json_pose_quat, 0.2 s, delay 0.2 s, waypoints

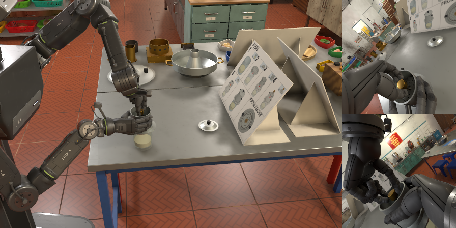R 481 132 141, 41 91 -12, 91 -41 0, 73, tips 13 -4 104, 18 81 106, 3 81 105, -10 80 102, -23 78 90. L 480 134 162, 0 1 -100, -9 -100 -1, 23, tips 12 -21 105, 20 -57 105, 5 -57 105, -9 -34 56, -18 -32 50. Base. Camera 726 -898 836, -11 83 -55, 99 13 0
{"right": {"position": [0.481, 0.132, 0.141], "rotation": [0.360, -0.628, -0.407, -0.557], "gripper": 0.073, "thumb": [0.013, -0.004, 0.104], "index": [0.018, 0.081, 0.106], "middle": [0.003, 0.081, 0.105], "ring": [-0.010, 0.080, 0.102], "little": [-0.023, 0.078, 0.090]}, "left": {"position": [0.480, 0.134, 0.162], "rotation": [0.004, -0.999, 0.047, -0.001], "gripper": 0.023, "thumb": [0.012, -0.021, 0.105], "index": [0.020, -0.057, 0.105], "middle": [0.005, -0.057, 0.105], "ring": [-0.009, -0.034, 0.056], "little": [-0.018, -0.032, 0.050]}, "base": [0.000, 0.000, 0.000]}

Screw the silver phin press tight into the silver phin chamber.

{"right": {"position": [0.481, 0.132, 0.140], "rotation": [0.361, -0.628, -0.410, -0.554], "gripper": 0.057, "thumb": [0.010, 0.017, 0.105], "index": [0.016, 0.070, 0.107], "middle": [0.003, 0.075, 0.105], "ring": [-0.010, 0.077, 0.102]}, "left": {"position": [0.480, 0.134, 0.161], "rotation": [0.003, -0.999, 0.047, -0.001], "gripper": 0.002, "thumb": [0.012, -0.025, 0.104], "index": [0.020, -0.050, 0.105], "middle": [0.005, -0.052, 0.105]}, "base": [0.000, 0.000, -0.001]}
